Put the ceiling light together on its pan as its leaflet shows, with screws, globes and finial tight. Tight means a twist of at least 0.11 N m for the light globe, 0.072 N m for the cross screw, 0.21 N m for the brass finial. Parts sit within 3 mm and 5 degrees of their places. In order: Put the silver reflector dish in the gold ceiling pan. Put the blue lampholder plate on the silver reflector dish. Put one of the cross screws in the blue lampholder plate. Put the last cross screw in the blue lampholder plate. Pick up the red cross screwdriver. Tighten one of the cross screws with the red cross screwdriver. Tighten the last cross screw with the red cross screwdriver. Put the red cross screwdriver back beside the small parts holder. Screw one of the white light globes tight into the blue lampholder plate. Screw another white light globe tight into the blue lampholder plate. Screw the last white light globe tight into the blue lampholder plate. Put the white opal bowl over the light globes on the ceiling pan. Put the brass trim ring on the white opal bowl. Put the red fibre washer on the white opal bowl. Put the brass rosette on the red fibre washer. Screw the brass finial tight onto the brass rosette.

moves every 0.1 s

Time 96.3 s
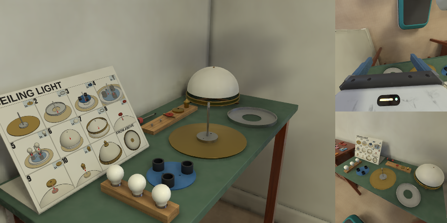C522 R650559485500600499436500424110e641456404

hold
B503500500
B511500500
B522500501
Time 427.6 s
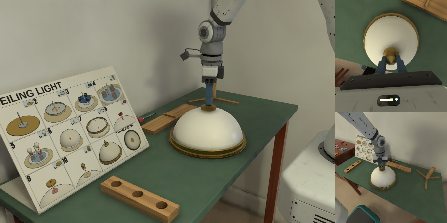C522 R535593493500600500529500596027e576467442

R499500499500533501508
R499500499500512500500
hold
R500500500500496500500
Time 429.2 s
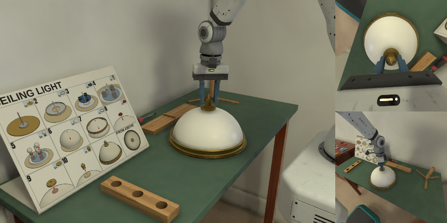C522 R535593493500600500401500486035e576467442

R500500500500447500500
R500500499500447500500
R501500500500447500500
R500500500500447499500
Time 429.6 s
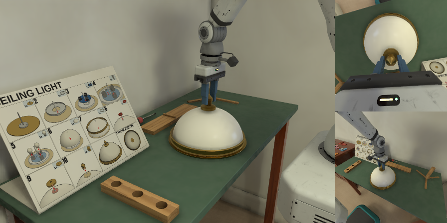C522 R535593492500600500440500420035e576467442

R500500500501447499500
R500499500501447500500
R500499500500448500500
R500500500500448499500
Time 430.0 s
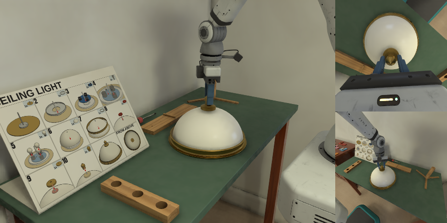C522 R535593492500600500514500401035e576467442

R500500500500447499500
R500500500500447500500
R501500500500447500500
R500500500500450500465
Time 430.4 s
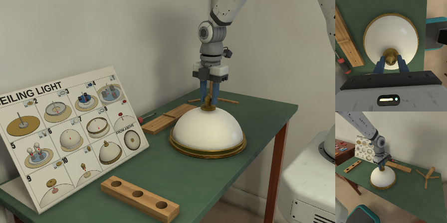C522 R535593492500600500580500440035e576467442

R500499500500469500500
R500499500500489500500
hold
hold
hold
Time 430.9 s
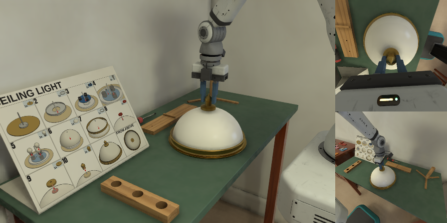C522 R535593493500600500590500456027e575467443

R501500499500521500500
R501500499500542500500
R501500499500550500500
R501500499500551500500
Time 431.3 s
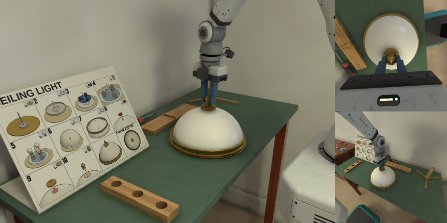C522 R535593493500600500567500425027e575467442

R501500499500551500500
R501500499500551501500
R501500499500551501500
R501500499500551500500
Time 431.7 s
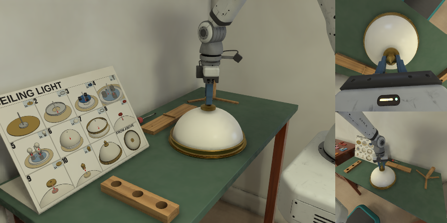C522 R535593493500600500488500401027e576467442

R501500499500551500500
R501500499500551500500
R501500498499550501500
R501500498499550501500
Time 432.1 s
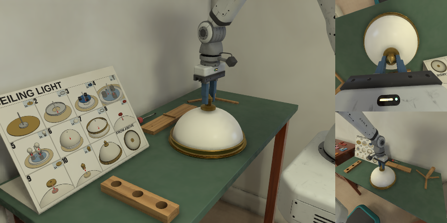C522 R535593493500600501424501435027e575467442

R501500498499551501500
R501500498499551501500
R501500498499551501500
R500500498499549501500
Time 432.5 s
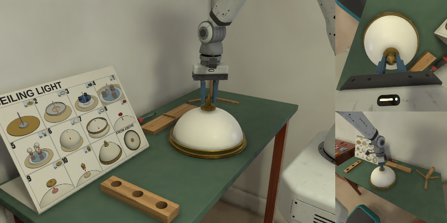C522 R535593493500600501400500495027e575467442

R500500498499538501500
R500500498500526501500
R500500498500520501500
R500500498500518501500
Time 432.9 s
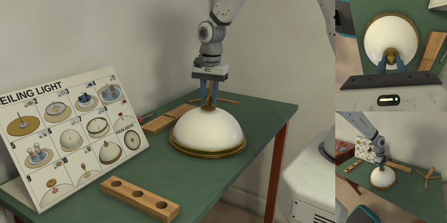C522 R535593493501600501410500544027e575467442

R500500498500518501500
R500500498500518501500
R500500498500518501500
R500500498500519501500
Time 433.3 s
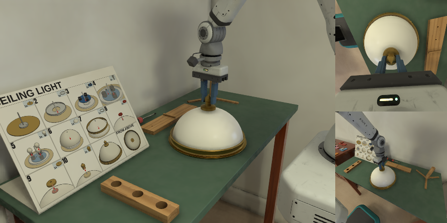C522 R535593493501600501427500568027e575467442

R500500498500519501500
R500500498500518501500
R500500498500518501500
R500500498500519501500
